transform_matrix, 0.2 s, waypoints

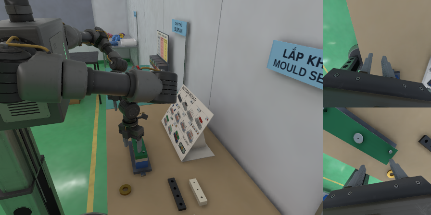R 347 14 130, 1 1 -100, 69 -73 0, 68. L 318 399 142, 0 0 -100, 93 -36 0, 26. Base. Camera 274 -735 728, 25 85 -46, 96 -28 0
right matrix: 0.727 0.686 0.008 0.347 0.686 -0.727 0.007 0.014 0.011 0.000 -1.000 0.130; gripper: 0.068
left matrix: 0.361 0.933 -0.003 0.318 0.933 -0.361 0.002 0.399 0.000 -0.003 -1.000 0.142; gripper: 0.026
base: 0.000 0.000 0.000

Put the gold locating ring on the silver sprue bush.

right matrix: 0.727 0.686 -0.001 0.320 0.686 -0.727 -0.003 -0.043 -0.003 0.001 -1.000 0.130; gripper: 0.071
left matrix: 0.361 0.933 -0.003 0.318 0.933 -0.361 0.002 0.399 0.001 -0.003 -1.000 0.142
